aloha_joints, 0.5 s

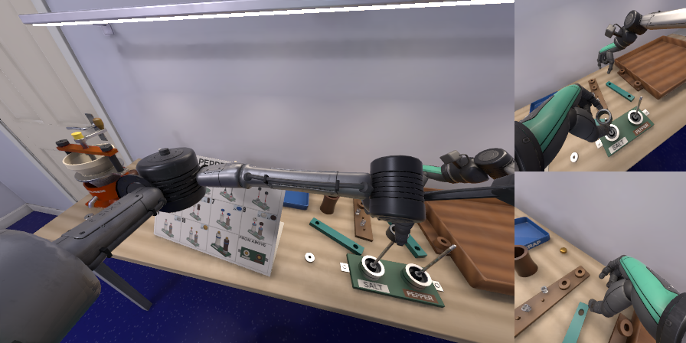R joints 87 51 -94 52 127 -50 -22, 641 -339 89, -10 36 -93, 97 26 -1, 31, tips 15 15 124, 15 79 125, 6 43 74, -10 40 66, -22 39 59. L joints 85 6 -81 106 45 -79 98, 389 -211 189, -7 -40 -92, -99 16 1, 18, tips 15 -24 125, 15 -69 126, 6 -44 64, -10 -43 57, -21 -42 52. Torso joints 285. Base. Camera 124 19 504, 77 19 -61, 22 -98 -2
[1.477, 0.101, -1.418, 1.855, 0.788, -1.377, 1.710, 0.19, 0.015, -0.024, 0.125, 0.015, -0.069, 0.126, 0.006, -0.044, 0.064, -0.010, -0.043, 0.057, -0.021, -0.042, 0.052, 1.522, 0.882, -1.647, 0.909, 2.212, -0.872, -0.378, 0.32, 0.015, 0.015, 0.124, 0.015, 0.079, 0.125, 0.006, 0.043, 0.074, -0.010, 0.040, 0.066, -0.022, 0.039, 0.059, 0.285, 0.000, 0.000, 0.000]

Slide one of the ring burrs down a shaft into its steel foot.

[1.374, 0.112, -1.563, 1.824, 0.634, -1.259, 1.773, 0.03, 0.015, -0.032, 0.122, 0.016, -0.061, 0.123, 0.006, -0.044, 0.064, -0.010, -0.042, 0.057, -0.022, -0.042, 0.051, 1.522, 0.882, -1.647, 0.908, 2.213, -0.872, -0.379, 0.32, 0.015, 0.015, 0.124, 0.015, 0.079, 0.125, 0.006, 0.043, 0.074, -0.010, 0.040, 0.066, -0.021, 0.039, 0.059, 0.285, 0.000, 0.000, 0.000]
